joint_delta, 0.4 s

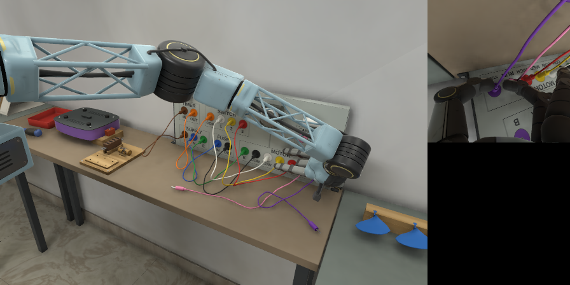R joints 27 95 -66 60 -52 -84 0, 740 -625 53, 70 22 -68, 3 94 34, 15, tips 0 -20 157, 30 119 162, 0 17 159, -30 116 164. Torso joints 644. Camera -172 -589 601, 84 29 -45, 34 -94 2

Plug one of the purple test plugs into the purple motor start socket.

R502494497517494482486508t500497501i500506495m500504501r500508493
